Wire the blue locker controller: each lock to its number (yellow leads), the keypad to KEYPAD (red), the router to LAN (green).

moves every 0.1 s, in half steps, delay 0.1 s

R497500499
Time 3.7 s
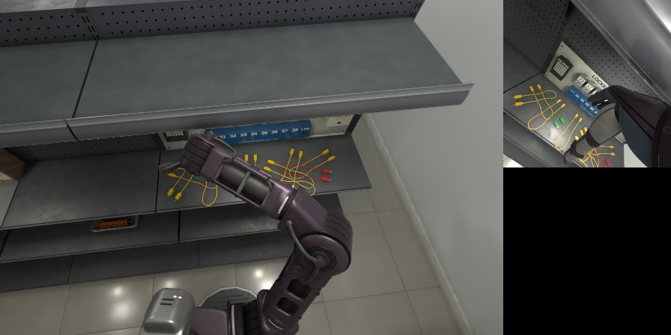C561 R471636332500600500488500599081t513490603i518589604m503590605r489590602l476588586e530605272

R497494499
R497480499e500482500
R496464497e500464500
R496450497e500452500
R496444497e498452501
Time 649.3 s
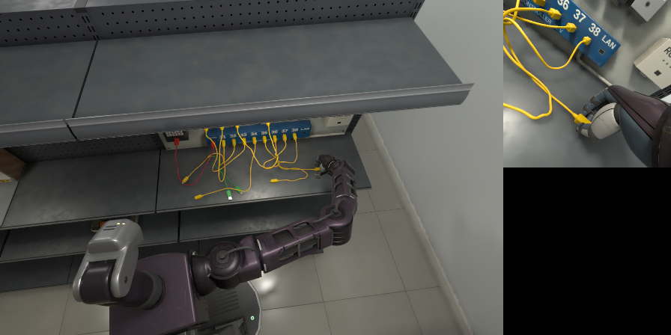C561 R571732381491599506494493600009t513528604i519549606m503549605r489544602l477545592e555665299

R520494508500510500500
R529490508500512500500
R533486508500516500500
R537482506500522500500
R535482502500530500500
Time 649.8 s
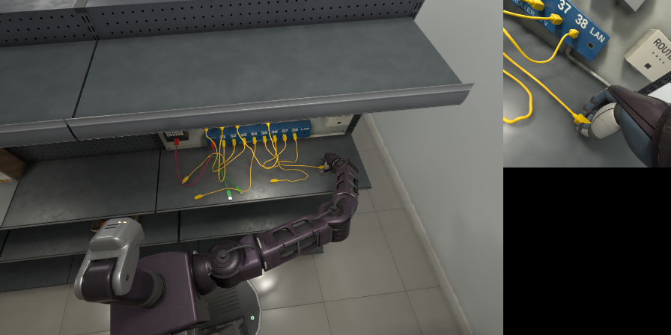C561 R577731383491599507502493600009t513527605i519549606m504549605r490544602l477545592e554666301

R528486497500534500500
R520490490502540499500
R511492483500546500500
R501494477500552500500
R494496476500554500500
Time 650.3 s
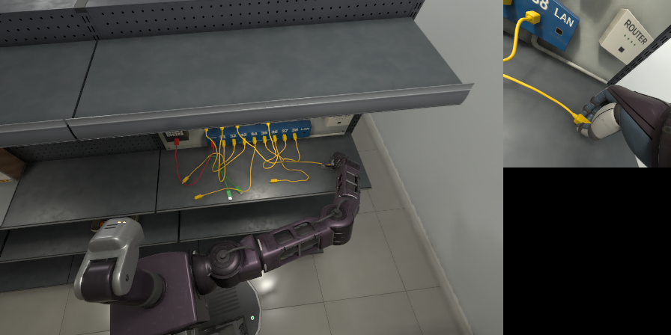C561 R585728381494599510537493593009t513527605i519549606m504549605r490544602l477545592e556664295

R489498474499556498500
R486500473499556498500
R483502473502556499500
R480504474502554499500
R475504474502554499500
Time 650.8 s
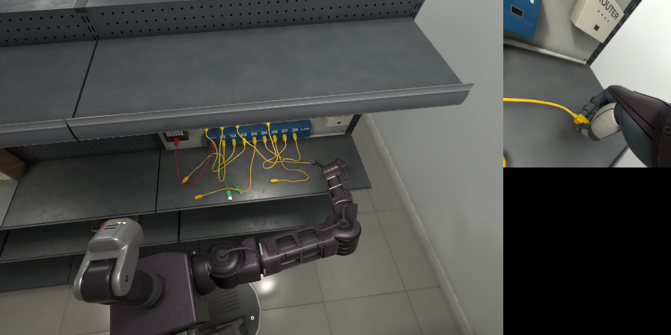C561 R583728375499599511572493569009t513527605i519549606m504549605r490544602l477545592e558662291

R474504475500550500500
R475506477500546500500
R477506482500538500500
R482504487500528500500
R487504489500520500500
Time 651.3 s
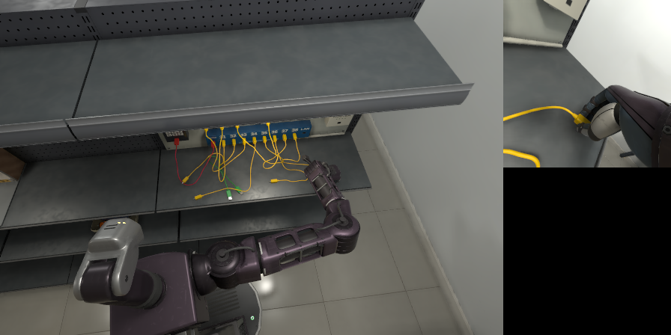C561 R577730369504599511595492532009t513527605i519549606m504549605r490544602l477545592e557663293

R492506493498512501500
R495508498
R497510499
R499510498t500513496i499492497m500496498
R499506498t500505499i499497499m500499499r500499500
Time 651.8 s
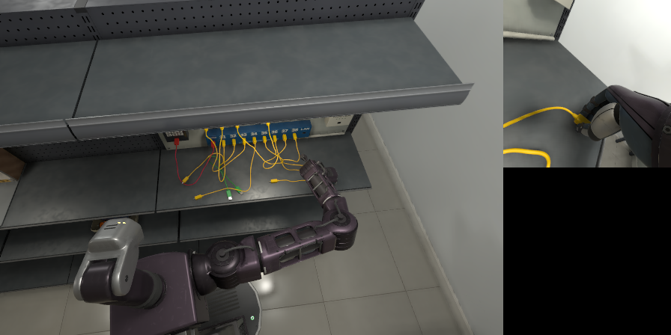C561 R576732368505599510597493525009t513527605i519549606m504549605r490544602l477545592e557663294

Rt500499500i500501500m500501500r500501500l500501500
Rt500497500i500503500m500503500r500504500l500504500
Rt500495500i501505500m500505500r500505500l500506500
Rt499491500i500509500m500509500r500513500l500513500
Rt499491500i500507500m500507500r500509499l500510500
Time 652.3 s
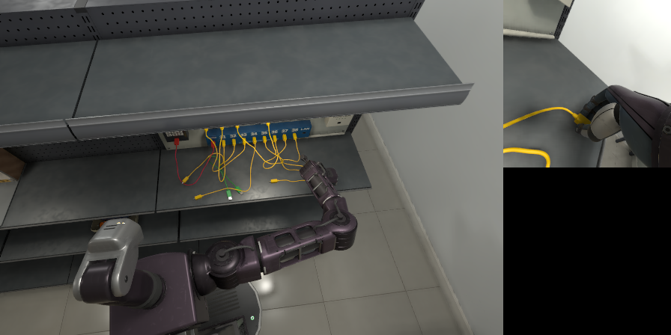C561 R576732368505599510597493525013t513526604i519552606m504552605r490547602l477549592e556663295

Rt499491500i499503500m500504500r500509500l500508500
Rt499492500r500504500
hold
hold
Rt499496501
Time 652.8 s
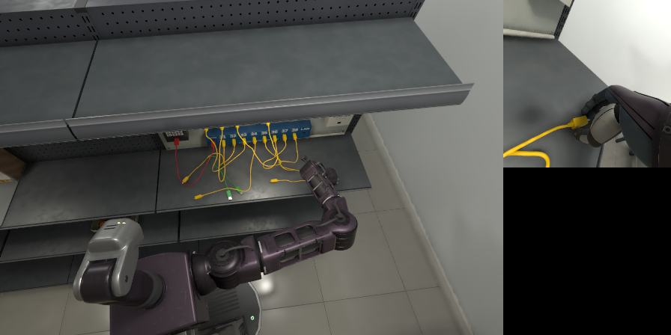C561 R576732368505599510597493525027t513519604i518558606m504559605r490559602l477560592e556663295

hold
Rt499497501
hold
Rt499498501
hold
Rt500498501
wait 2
Rt500498501
R496504502500494500500t500497501i500501500m500501500r500501500l500501500
R496504502500486500500
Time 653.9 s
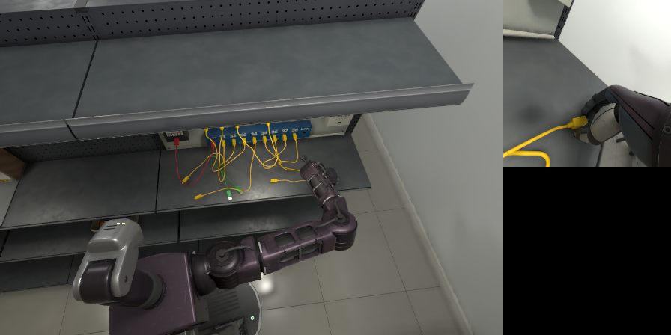C561 R576732368504599510596493526026t512520605i518558606m504559605r490559602l477560592e557663294

R496504500500480500500
R496506500502478499500t500496500
R496506502502476499500
R496506502499476498500
R496506502499476498500
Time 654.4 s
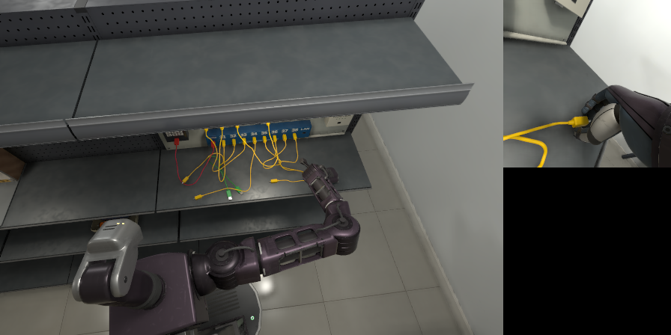C561 R575732368502599511590493543027t514520605i518559606m504560605r490560602l477561592e557662291

R496506500499476498500t498496500
R496506500500476500500
R496508500500476500500
R496508502500476500500t497495501
R498508501499476498500
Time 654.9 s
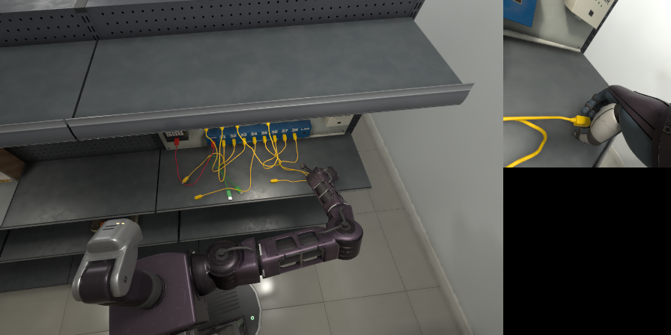C561 R575732369500599512581493558027t514520604i518559606m504560605r490560602l477561592e558661288

R498508501499476498500
R497508499499476498500
R497510499502476499500
R498510501502476499500t497495501
R498510501499480498500t499503500i500493499m500495500r500495500l500496500
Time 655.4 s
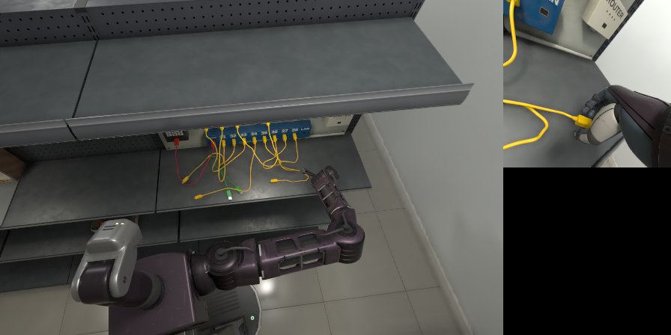C561 R574732369498599512568493573027t513519604i518559606m504560605r490560602l477561592e558660286

R501510502499488498500t499504500i500493500
Rt500505500m500495500r500495500l500496500
Ri500495500m500495500r500494500l500494500
Rt499505500i500494500m500495500r500495500
Rt499505500i500494500m500495500r500494500l500494499
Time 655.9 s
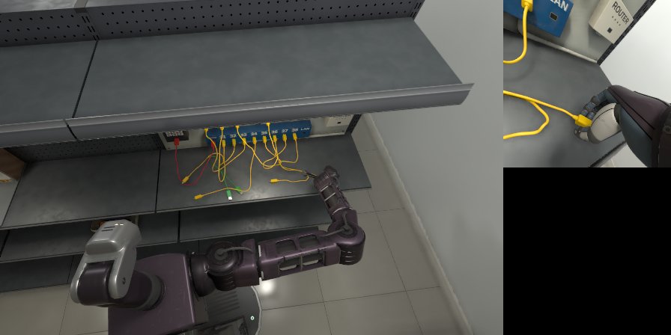C561 R574732369497599511562493578017t513523605i518551606m504553605r489552602l477554592e559660286

Rt499505500i500494500m500495500r500494500l500494499
Rt499500500i500498500m500495500r500494500l500494500
Rt500506498i499495498m500498499r500494500l500494500
Rt501513496i499492497m500498498r500496500
Rt501520493i499490495m500497497r500497499
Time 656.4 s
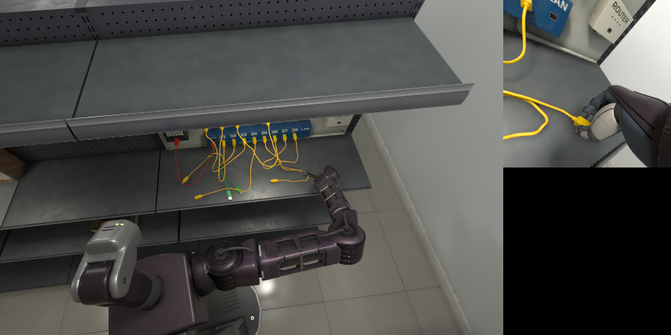C561 R574732369497599511562493578011t513524604i518546606m503548605r489544603l477545592e559660286

Rt501519494
Rt501519494i499489496m500497499r501497498l500499500
hold
hold
Rt500518494i500488495r500499499
hold
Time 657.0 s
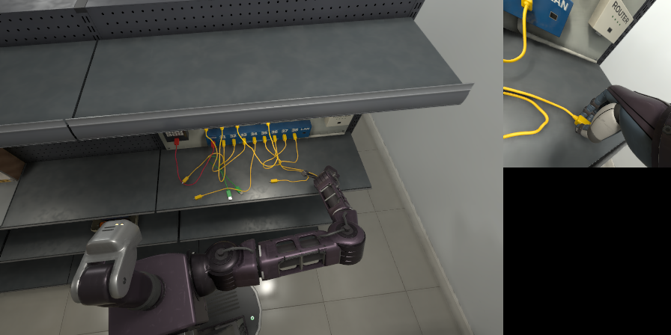C561 R574732369497599511562493578009t514526604i517547606m503548605r490543602l477543592e559660286

hold
hold
hold
R497506499500506500500
R495504498500512500500
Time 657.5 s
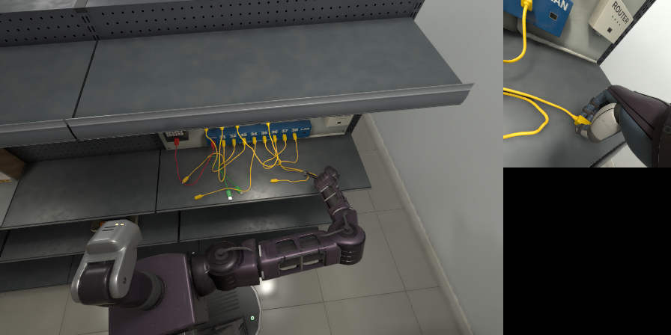C561 R574732369497599511563493577009t514526604i518547606m503548605r489544602l477543592e559660285

R493500495503520501500
R489498492503528501500
R486494491503530501500
R485492492503526501500
R486492491503524501500
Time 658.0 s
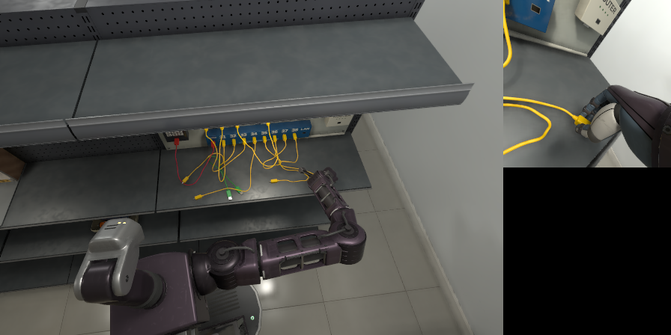C561 R572732367499599514578492562009t513526604i518547606m503549605r489545602l477543592e559660285

R488494490502526504500
R483494489504528503500
R477492487504530503500
R470494486504526503500
R467498484504518503500
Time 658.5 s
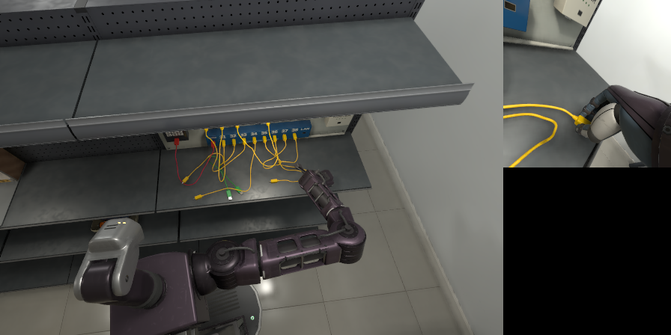C561 R569730365500599516590493543009t513526604i518547606m503549605r489545602l477543592e559660286

R464500483504508503500
R463502481504502503500
R464504483
R468504485503498501500e502504495
R475504491e502506495
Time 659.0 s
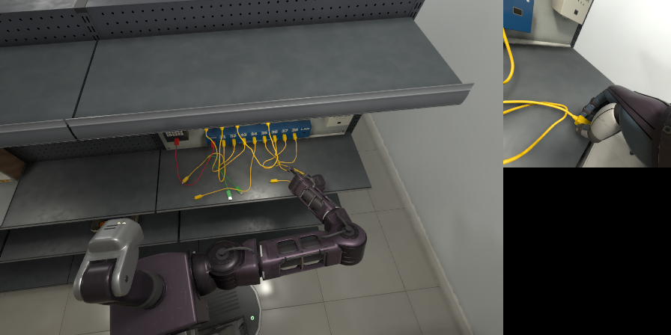C561 R560731360499598519592493538009t513526604i518547606m503549605r489545602l477543592e559660285

R481502494503500501500
R489506497
R495508498
R497510499
R497510499t500513496i499491497r500498499
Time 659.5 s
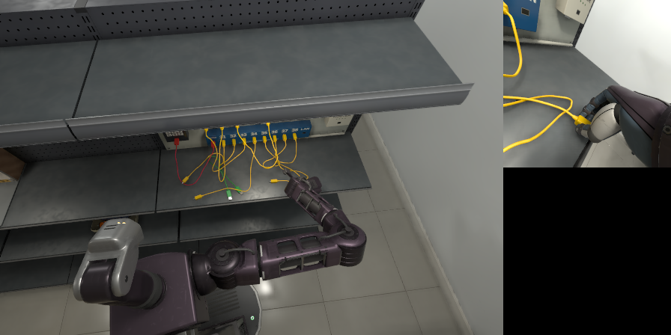C561 R557732359499598521592493538009t513526604i518547606m503549605r489545602l477543592e559661284

R497510499t500505499i500497499m500499500r500499500
Rt500499500i500501500m500501500r500501500l500501500
Rt500497500i500503500m500504501r500504500l500504500
Rt499495500i500505500m500506501r500506500l499505500
Rt499491500i500511499m500511501r499515501l499512500
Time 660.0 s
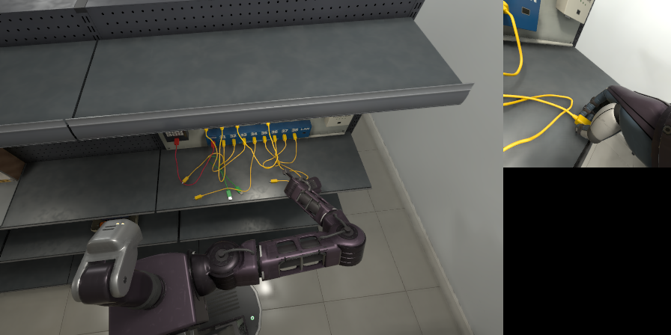C561 R557732359499598521592493538012t514526604i518550606m503549604r489546601l477545592e559661285

Rt498489501i499510499m500512501r500515501l500513500
Rt498488501i499505499m500511501r500514500l500510500
Rt498489501m500508501r501510500l500506500
Rt498489501r501505500
Rt499499501m500502501r500498501
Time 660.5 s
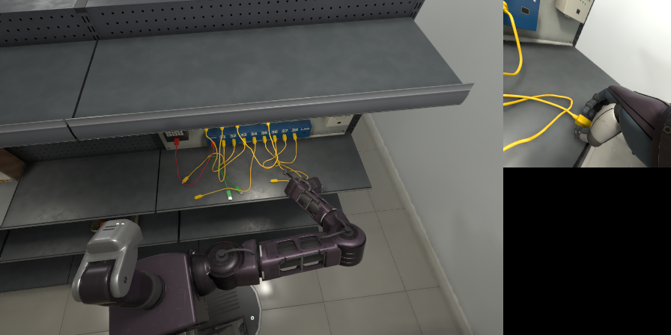C561 R557732359499598521592493538026t514521603i517559605m503561605r490564602l477560592e559661285

Rt499507500i500496499m500498500r500495501
Rt500514498i500493499m500496500
Rt501516496i500492498m500494499
Rt501512496m500495499
Rt499488503i500505501m500499501r499498500
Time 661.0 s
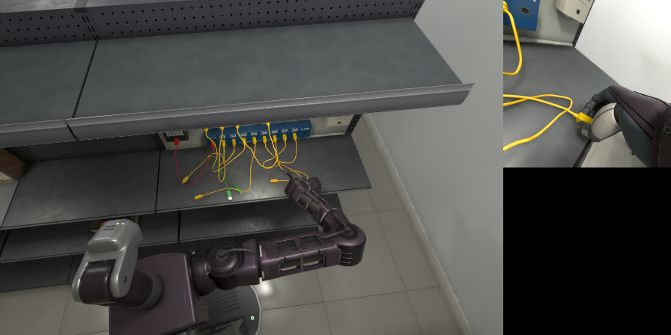C561 R558732359500598521592492538012t513532602i517554604m504558604r490560602l477560592e559661285

Rt499485503
Rt499484503i500505501r499498500
Ri500501501r500498500
Rt499488502m500502501
Rt499487502i500499500
hold
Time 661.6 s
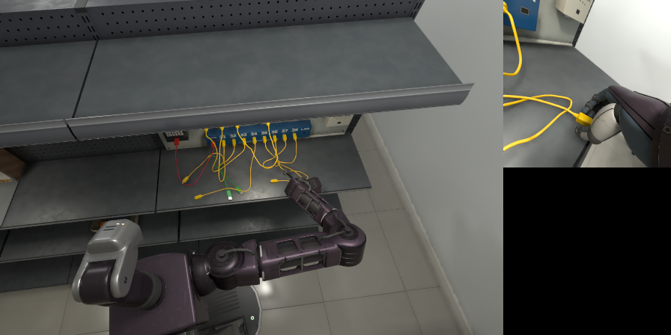C561 R558732359499598521592493538023t513523604i517558605m504558605r489558602l477560592e559661285

Rt499487502r500501500
Rt498487502
R496506502t498487501m499502501
R495498503497500499500t498487501m500501501
R495486503m500499500
R495470503
R488462502499498503500t500504500m500499499
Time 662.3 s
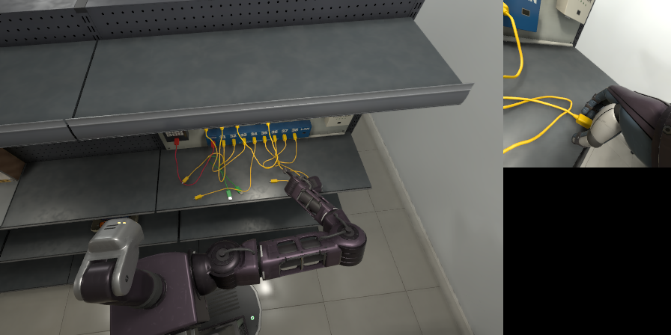C561 R557731359499598520592493538035t511511605i517558605m503559606r489559602l477560592e559661284

R470464502497494508500t501509500
R448470504495488516500t501510499
R427476507491482527500
R410482509490478537500
R403486508491474539500
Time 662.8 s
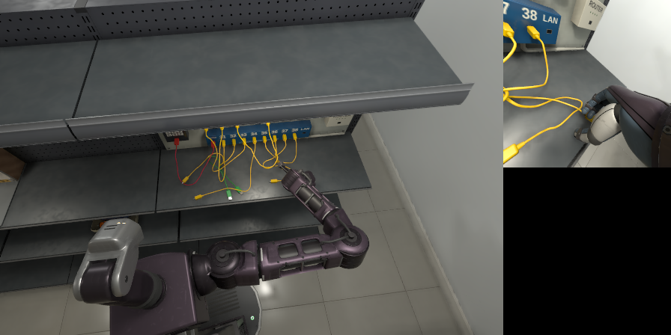C561 R543722360480597513587512548025t512520604i517558605m503558605r489559602l477560592e559660283

R397488506491474539500
R396488504493474538500
R394488503494474537500
R394490503498476535500
R393492502499476532500
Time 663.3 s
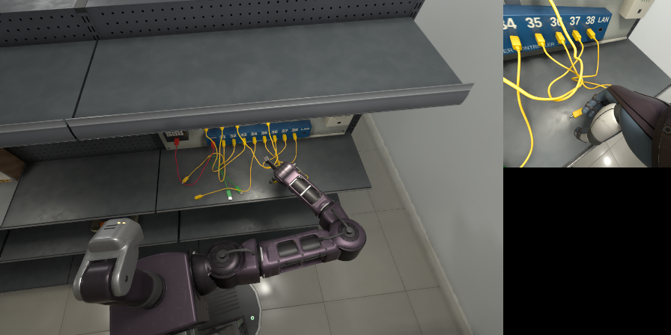C561 R519719361451587501568538563025t512521604i517558605m503558605r489559602l477560592e558660287

R392494500500476531500
R389494499503476528500
R390494496505478527500
R389494495506478524500
R388494493508478520500
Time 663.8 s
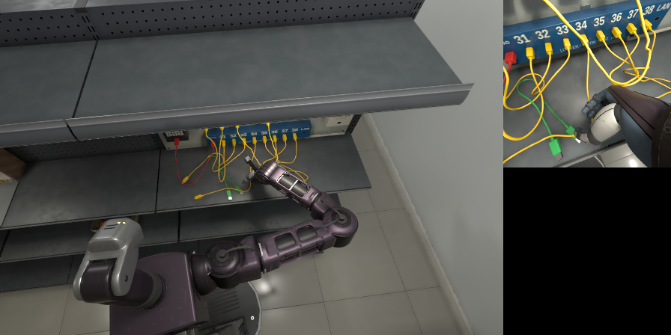C561 R491717360432573490543550575025t512521604i517558605m503558605r489559602l477560592e556662296

R388494493511478517500
R388492493512478514500
R387492491513478511500e465512568
R389494490515480508500
R388492488519480506500
